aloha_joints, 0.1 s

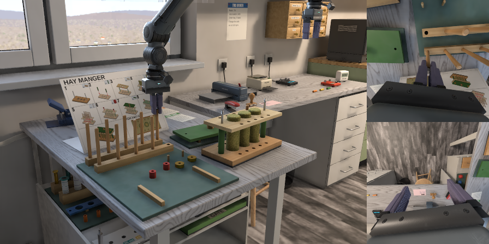R joints 64 73 -85 143 -84 -20 158, 254 -299 1152, 0 0 -100, 0 100 0, 94. L joints 58 46 -107 50 -45 6 79, 462 494 903, 0 0 -100, 35 94 0, 11. Torso joints 685. Base. Camera -493 1309 1253, 67 -68 -30, -71 -71 0
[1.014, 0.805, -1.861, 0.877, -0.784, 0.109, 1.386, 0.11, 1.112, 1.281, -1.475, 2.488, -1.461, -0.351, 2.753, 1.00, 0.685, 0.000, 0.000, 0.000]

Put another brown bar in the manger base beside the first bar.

[1.037, 0.839, -1.853, 0.931, -0.806, 0.087, 1.391, 0.00, 1.112, 1.278, -1.475, 2.488, -1.461, -0.352, 2.755, 1.00, 0.685, 0.000, 0.000, 0.000]
